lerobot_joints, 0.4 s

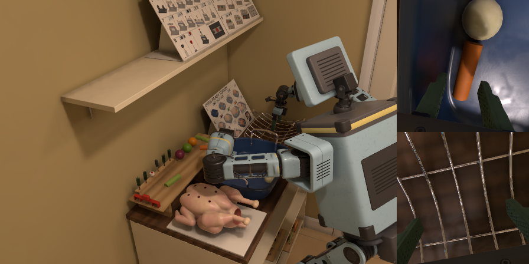R joints 125 20 -117 63 -71 66 7, 657 -169 88, 12 7 -99, 50 -86 0, 110. L joints 107 60 -90 108 -102 83 -11, 497 326 57, 10 5 -99, -86 -50 -12, 42. Torso joints 428. Base. Camera -703 1115 1097, 76 -42 -49, -52 -85 -7
{"right_j1.pos": 124.8, "right_j2.pos": 20.3, "right_j3.pos": -117.1, "right_j4.pos": 62.5, "right_j5.pos": -70.9, "right_j6.pos": 66.2, "right_j7.pos": 7.3, "right_grip.pos": 100, "left_j1.pos": 106.7, "left_j2.pos": 59.6, "left_j3.pos": -90.3, "left_j4.pos": 107.7, "left_j5.pos": -102.2, "left_j6.pos": 82.7, "left_j7.pos": -11.1, "left_grip.pos": 38, "t1.pos": 428.0, "forward.pos": 0.0, "left.pos": 0.0, "turn_left.pos": 0.0}

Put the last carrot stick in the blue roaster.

{"right_j1.pos": 124.4, "right_j2.pos": 20.1, "right_j3.pos": -117.2, "right_j4.pos": 62.3, "right_j5.pos": -70.9, "right_j6.pos": 66.0, "right_j7.pos": 7.2, "right_grip.pos": 100, "left_j1.pos": 115.7, "left_j2.pos": 56.8, "left_j3.pos": -86.8, "left_j4.pos": 102.5, "left_j5.pos": -93.5, "left_j6.pos": 91.5, "left_j7.pos": -22.6, "left_grip.pos": 38, "t1.pos": 429.6, "forward.pos": 0.1, "left.pos": -0.1, "turn_left.pos": 0.0}
